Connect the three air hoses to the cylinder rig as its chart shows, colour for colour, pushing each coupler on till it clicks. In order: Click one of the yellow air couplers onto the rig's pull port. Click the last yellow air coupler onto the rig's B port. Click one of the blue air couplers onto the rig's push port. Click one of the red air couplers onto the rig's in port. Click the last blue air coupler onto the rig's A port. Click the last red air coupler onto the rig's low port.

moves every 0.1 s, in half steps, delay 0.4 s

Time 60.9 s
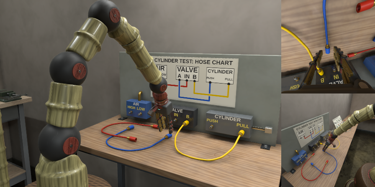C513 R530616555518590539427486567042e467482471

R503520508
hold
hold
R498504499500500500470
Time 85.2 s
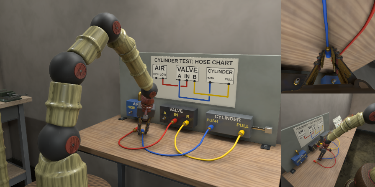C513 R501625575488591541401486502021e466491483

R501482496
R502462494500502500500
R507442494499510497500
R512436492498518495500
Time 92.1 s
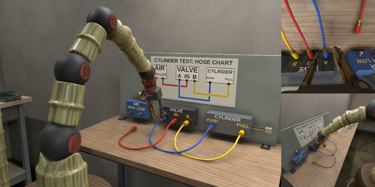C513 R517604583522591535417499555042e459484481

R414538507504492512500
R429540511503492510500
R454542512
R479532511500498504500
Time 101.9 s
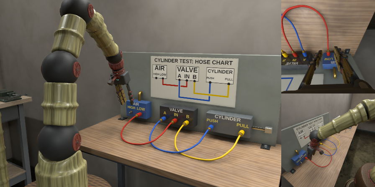C513 R480586589521593531416501555045e443477475

hold
hold
hold
hold
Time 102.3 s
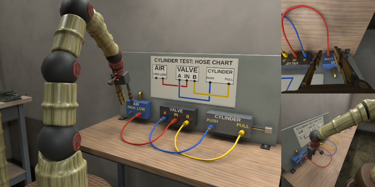C513 R480586589521593531416501555045e443477474

hold
hold
hold
hold
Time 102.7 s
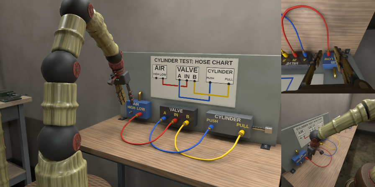C513 R480586589521593531416501555045e443477474

done
